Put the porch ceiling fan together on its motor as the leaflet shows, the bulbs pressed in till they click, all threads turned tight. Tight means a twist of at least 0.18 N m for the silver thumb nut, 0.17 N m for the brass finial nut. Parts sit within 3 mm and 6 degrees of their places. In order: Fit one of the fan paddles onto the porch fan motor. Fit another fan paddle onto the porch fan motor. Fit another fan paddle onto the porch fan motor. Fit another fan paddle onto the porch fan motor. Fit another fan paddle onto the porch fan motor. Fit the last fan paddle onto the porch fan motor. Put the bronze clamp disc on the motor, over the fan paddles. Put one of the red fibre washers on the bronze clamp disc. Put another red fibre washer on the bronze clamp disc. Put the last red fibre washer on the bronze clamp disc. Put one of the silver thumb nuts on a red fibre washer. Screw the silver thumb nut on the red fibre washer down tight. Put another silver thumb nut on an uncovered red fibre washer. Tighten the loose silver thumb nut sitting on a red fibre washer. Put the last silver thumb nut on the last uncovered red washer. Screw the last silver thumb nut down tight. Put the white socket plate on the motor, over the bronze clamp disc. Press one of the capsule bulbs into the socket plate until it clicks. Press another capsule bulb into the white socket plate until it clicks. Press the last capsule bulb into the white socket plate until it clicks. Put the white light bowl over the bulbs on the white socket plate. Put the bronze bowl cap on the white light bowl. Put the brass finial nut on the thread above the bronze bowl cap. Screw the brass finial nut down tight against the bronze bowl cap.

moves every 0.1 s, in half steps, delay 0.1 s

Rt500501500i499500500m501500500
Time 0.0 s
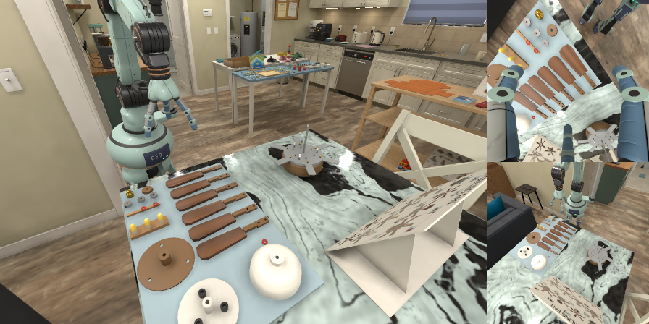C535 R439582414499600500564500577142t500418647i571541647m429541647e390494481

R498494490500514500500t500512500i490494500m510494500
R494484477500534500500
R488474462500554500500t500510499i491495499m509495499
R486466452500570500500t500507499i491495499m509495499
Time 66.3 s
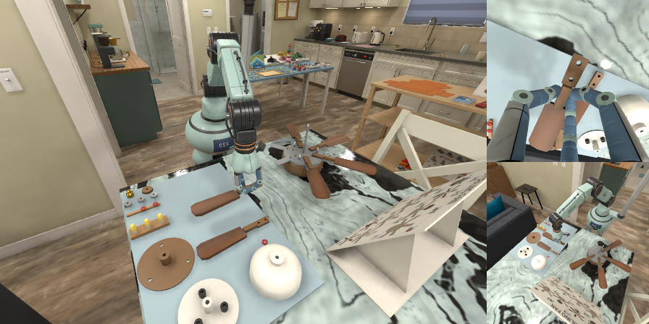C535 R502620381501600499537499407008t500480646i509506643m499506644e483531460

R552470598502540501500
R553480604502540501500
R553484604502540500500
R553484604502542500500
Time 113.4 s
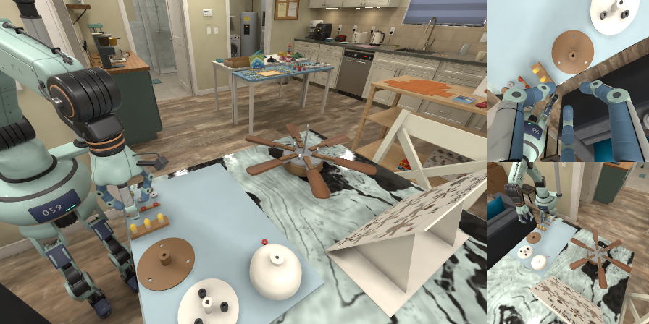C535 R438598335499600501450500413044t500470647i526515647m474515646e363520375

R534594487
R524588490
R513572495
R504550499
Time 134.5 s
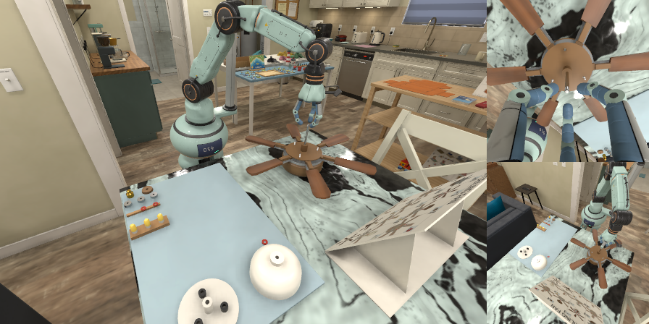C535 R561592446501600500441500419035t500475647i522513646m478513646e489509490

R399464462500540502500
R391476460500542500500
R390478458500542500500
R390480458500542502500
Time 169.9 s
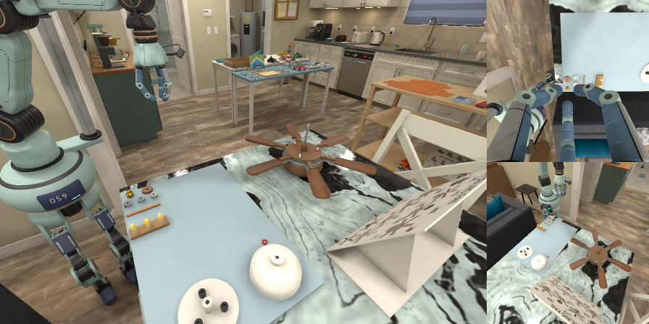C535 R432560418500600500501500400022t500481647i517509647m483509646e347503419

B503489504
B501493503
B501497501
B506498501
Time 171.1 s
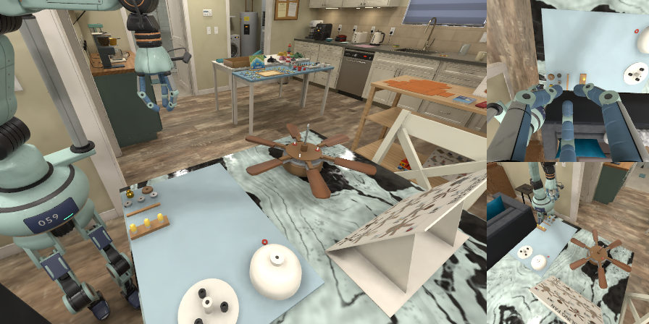C535 R444560395500600499506499400022t500481647i517509647m483509646e356503393

B561474513
B562474514
B563473514
B562473514
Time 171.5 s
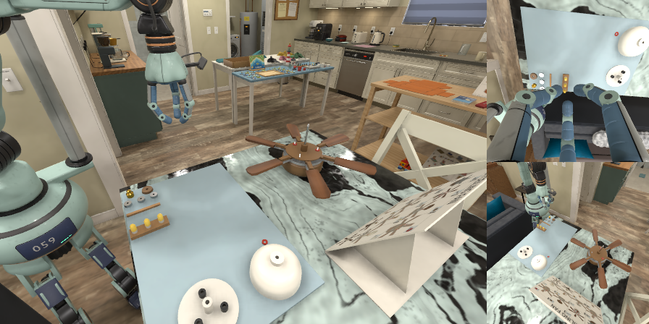C535 R458560375500600500510500401022t500481647i517509647m483509646e370503370

B560474513
B558476513
B554477512
B549479511
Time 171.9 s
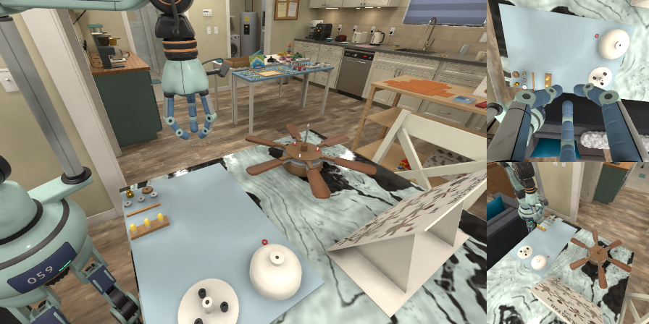C535 R473560355500600500514500401022t500481647i517509647m483509646e386503346

B543481510
B536484508
B529487507
B522491505
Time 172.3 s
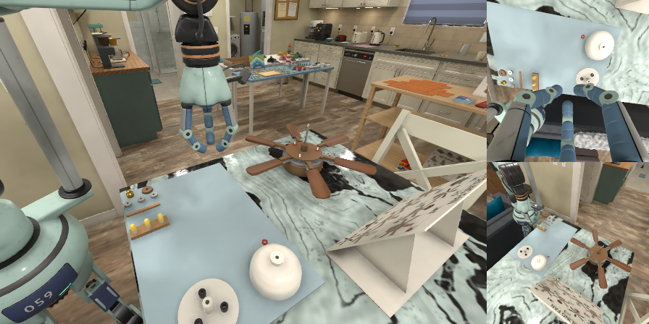C535 R484560342500600500517500401022t500481647i517509647m483509646e397503330

B513495503
B505498501
hold
hold
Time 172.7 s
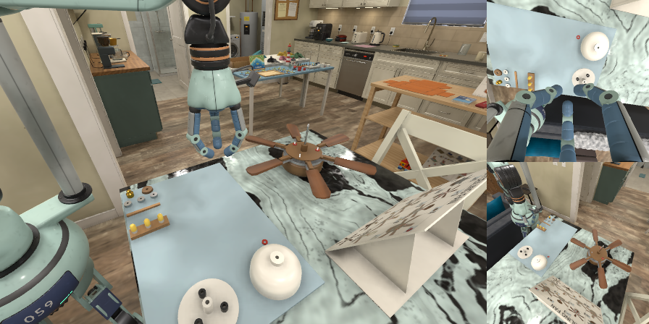C535 R487560339500600500518500402022t500481647i517509647m483509646e401503325

hold
hold
hold
hold
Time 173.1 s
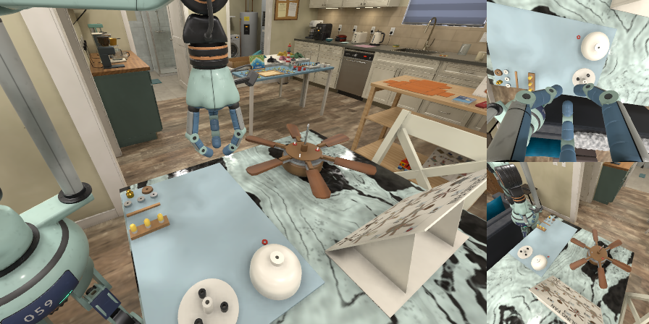C535 R486560340500600500518500402022t500481647i517509647m483509646e401503325

hold
R513528503t500506499i495498499m504498500
R526558506
R540584510t500506500i495498500m504498500
R549598512t500504500i496498500m504498500
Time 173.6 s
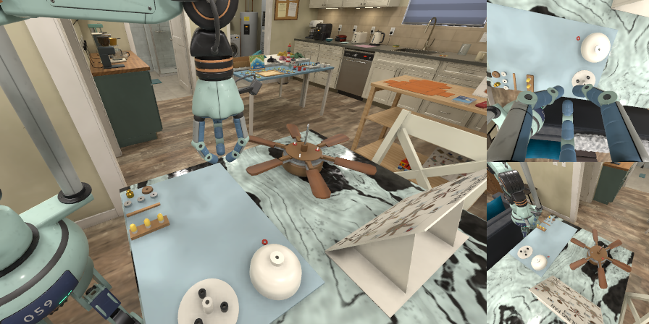C535 R489566340500600500518500402015t500486646i514508646m485508647e404505325

R551606512t500504500i497498500m504498500
R548606510t500505500i496497500m504498500
R548608510500498498500t500505500i496497500m504498500
R551608512t500505500i496498500m504498500
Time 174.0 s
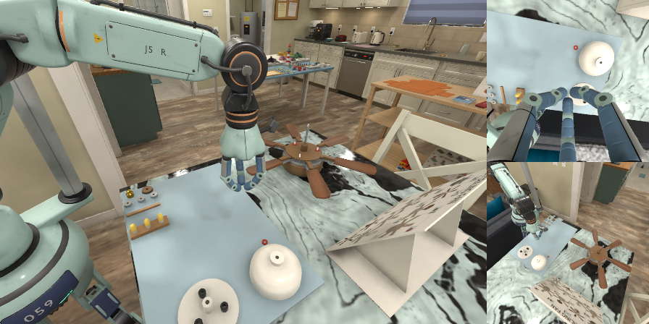C535 R499588343499600500518500402006t500491646i510506646m490506647e415514328

R549606512i495497500m505497500
R546604511m505497500
R539602509t500505498i495497497m505497497
R529594507t500506497i494496496m506496496
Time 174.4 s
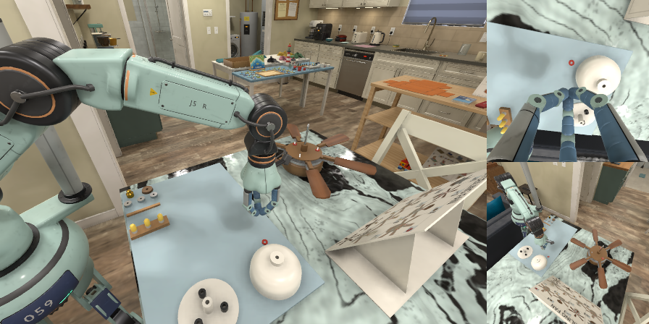C535 R510612345499600499519499402000t500493648i507505648m493505648e428528330

R516574504
R506554500i494496497
R501530498
hold
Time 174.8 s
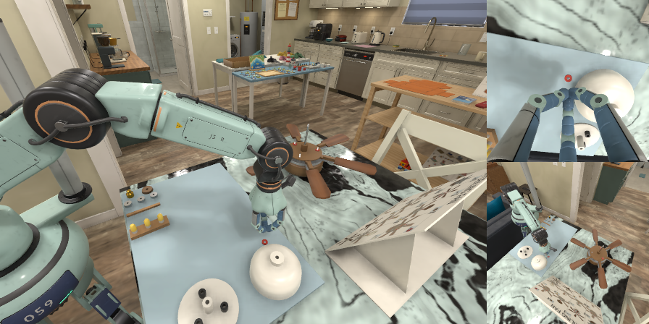C535 R514629346500600499519499402000t500494647i507504647m493504647e434537332

hold
Rm505497497
R500502502i494497497
R500516502500498500500
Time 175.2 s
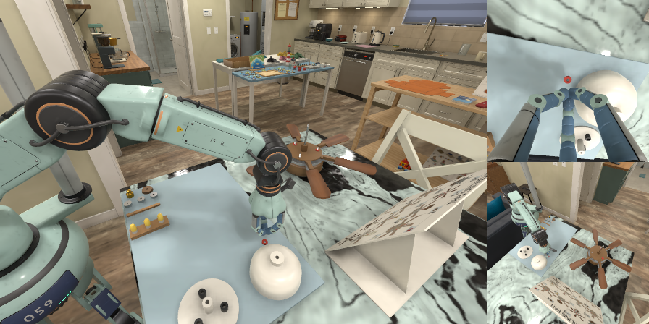C535 R514630346500600499519499402000t500494647i507505647m493505647e434537331

R500532502t500505498i495497497
R500544500
R500548500t500504498
R500542500t500504497
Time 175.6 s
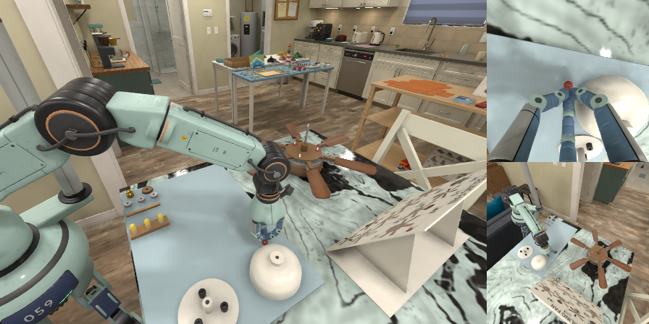C535 R514638346500600499520499402000t500494647i507505647m493505647e436540332

R500532502
R502516508
R502512516t500509495i489494493m511494493
R505510521t500520488i476486482m524486482
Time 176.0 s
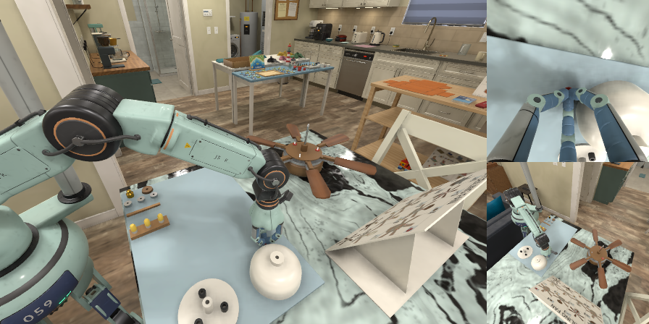C535 R514642347500600499520499402000t500494647i506505647m493505647e437543332

R505506521t500529479i466480467m534480468
R502492514t500529478i466479466m534479466
R501476506t500529478
R500462502t500529479m534479467
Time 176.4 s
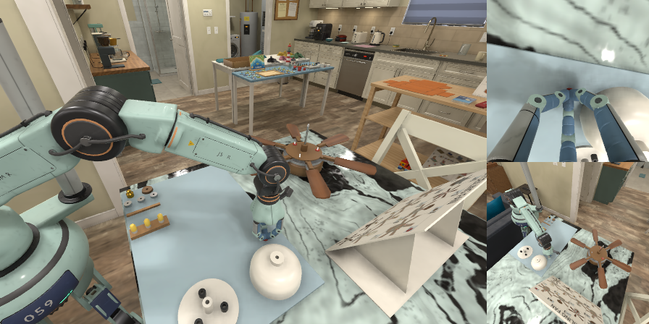C535 R515641350500600499520499402000t500496646i505505646m495504646e437544334

R500464500
R500478500
R500492500
hold
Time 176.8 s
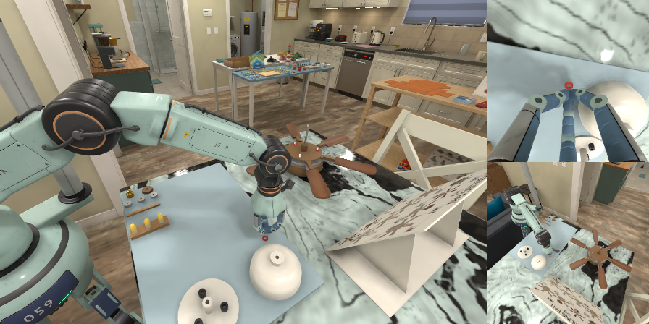C535 R515635350500600499520499402000t500496646i505505646m495504646e436541334

hold
Rt500520486i474483478m525484478
Rt500502498i490493493m510493493
Rt500464508i528515508m473516508
Rt500433504i551529506m447531505
Rt500435501i559534502m440536502
Rt500460495m459523496
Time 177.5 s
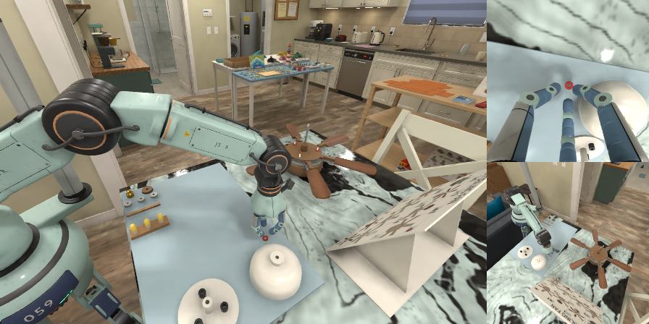C535 R515635350500600499520499402048t500464654i525515653m474516653e436541334

Rt500479494i525515493m476513493
Rt500489496i512507495m490506495
Rt500492497m494503497
hold
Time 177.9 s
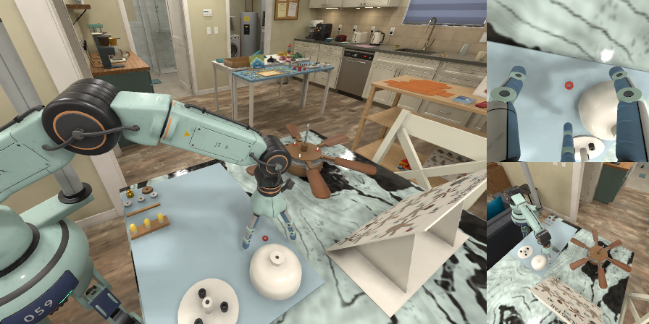C535 R515635350500600499520499402142t500419648i569541648m431540648e436541334

Rt500513500i491494499m510494499
hold
Rt500512500i491494499
Rt500507499i491495499m508495499
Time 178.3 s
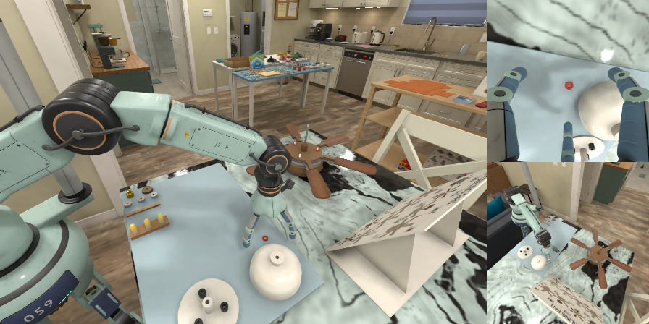C535 R515635350500600499520499402129t500427647i563537647m438536647e436541334

Rt500506500i490494500m510494500
Rt500505500i490494500m510494500
Rt500506500i489494500m510494500
Rt500507500i490494500m510494500
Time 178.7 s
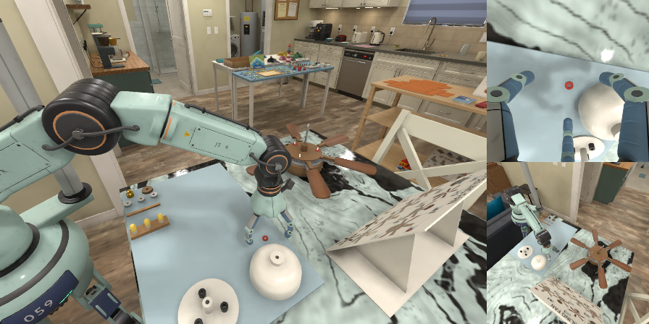C535 R515635350500600499520499402107t500435647i552530647m448530647e436541334

Rt500508500i490494500m510494500
Rt500508500i490494497m510494498
Rt500509500i490494493m510494494
Rt500509500i489494489m510494490
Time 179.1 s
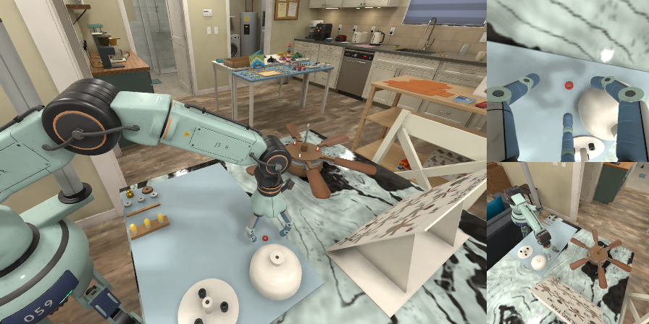C535 R515635350500600499520499402083t500444647i540523646m459523646e436541334

Rt500508500i489494489m511494488
Rt500512494i490494493m510494492
Rt500512490i491494497m509495496
Rt500512488i494496499m508495499
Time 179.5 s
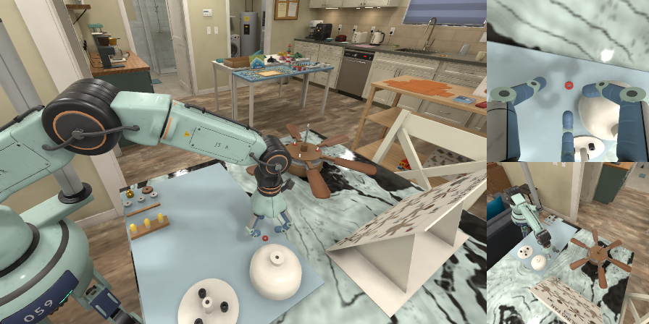C535 R515635350500600499520499402054t500456646i526515634m473516634e436541334

Rt500511491i495497499m505497499
Rt500509495
Rt500507498
Rt500505500
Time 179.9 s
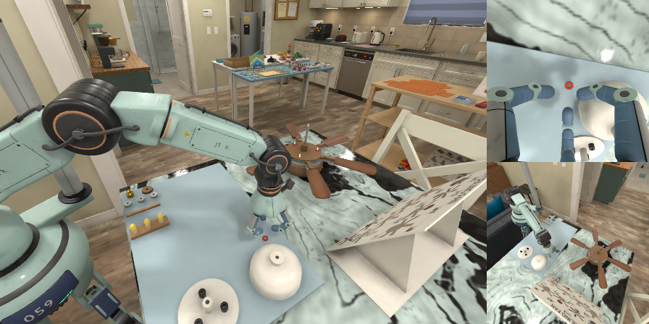C535 R515635350500600499520499402033t500471633i520511633m480511633e436541334

Rt500505500m501500500
hold
hold
hold
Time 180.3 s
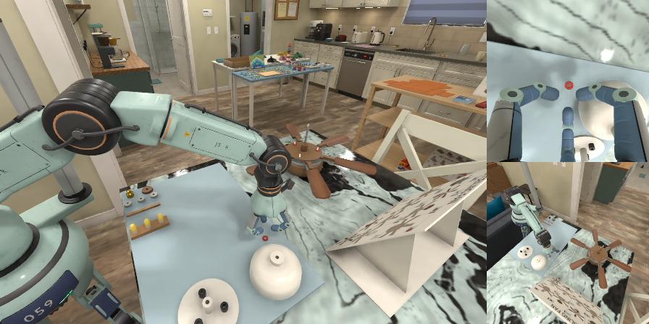C535 R515635350500600499520499402028t500478633i519511632m481511633e436541334

R500520498
R499540494
R501546496
R501540498
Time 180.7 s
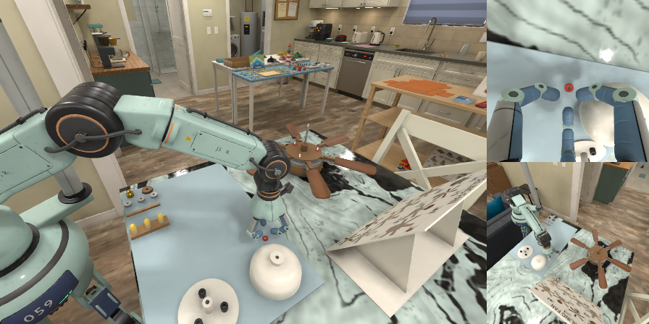C535 R515639350500600499520499402028t500478633i519511632m481511633e437543334

R500532500
R500522500
R500512500
hold
